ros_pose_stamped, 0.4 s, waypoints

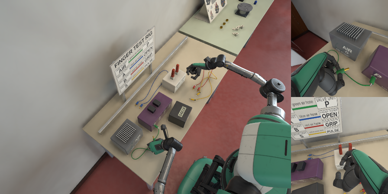R 553 -378 236, 16 62 -77, 90 -41 -15, 11, tips 17 29 106, 17 66 108, 6 43 74, -10 40 66, -22 39 59. L 513 81 92, 31 -41 -86, -53 -82 20, 1, tips 17 -34 106, 19 -57 108, 6 -45 63, -10 -43 56, -22 -42 51. Base. Camera 305 372 1185, 35 -40 -85, -80 -60 -5
right_pose: {position: {x: 0.5529, y: -0.3782, z: 0.2361}, orientation: {x: -0.805, y: -0.485, z: -0.242, w: 0.242}}
right_gripper: {position: 0.0111}
right_thumb: {thumb_x: 0.0174, thumb_y: 0.0287, thumb_z: 0.1064}
right_index: {index_x: 0.0174, index_y: 0.0661, index_z: 0.1079}
right_middle: {middle_x: 0.0064, middle_y: 0.0435, middle_z: 0.0743}
right_ring: {ring_x: -0.0098, ring_y: 0.0402, ring_z: 0.0661}
right_little: {little_x: -0.0216, little_y: 0.0392, little_z: 0.0593}
left_pose: {position: {x: 0.5133, y: 0.0808, z: 0.0916}, orientation: {x: 0.931, y: -0.250, z: 0.210, w: 0.162}}
left_gripper: {position: 0.0014}
left_thumb: {thumb_x: 0.0174, thumb_y: -0.0343, thumb_z: 0.1065}
left_index: {index_x: 0.0187, index_y: -0.0566, index_z: 0.1078}
left_middle: {middle_x: 0.0064, middle_y: -0.0448, middle_z: 0.0629}
left_ring: {ring_x: -0.0101, ring_y: -0.0433, ring_z: 0.0559}
left_little: {little_x: -0.0216, little_y: -0.0419, little_z: 0.0510}
base: {forward: 0.0000, left: 0.0000, turn_left: 0.000}

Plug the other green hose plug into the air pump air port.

right_pose: {position: {x: 0.5526, y: -0.3780, z: 0.2359}, orientation: {x: -0.805, y: -0.485, z: -0.242, w: 0.242}}
right_thumb: {thumb_x: 0.0174, thumb_y: 0.0279, thumb_z: 0.1064}
right_index: {index_x: 0.0173, index_y: 0.0666, index_z: 0.1081}
right_middle: {middle_x: 0.0064, middle_y: 0.0435, middle_z: 0.0744}
right_ring: {ring_x: -0.0099, ring_y: 0.0402, ring_z: 0.0665}
right_little: {little_x: -0.0214, little_y: 0.0391, little_z: 0.0585}
left_pose: {position: {x: 0.5304, y: 0.1200, z: 0.0878}, orientation: {x: 0.958, y: -0.022, z: 0.250, w: 0.139}}
left_gripper: {position: 0.0000}
left_thumb: {thumb_x: 0.0195, thumb_y: -0.0433, thumb_z: 0.1014}
left_index: {index_x: 0.0202, index_y: -0.0481, index_z: 0.1028}
left_ring: {ring_x: -0.0102, ring_y: -0.0429, ring_z: 0.0559}
left_little: {little_x: -0.0210, little_y: -0.0410, little_z: 0.0515}
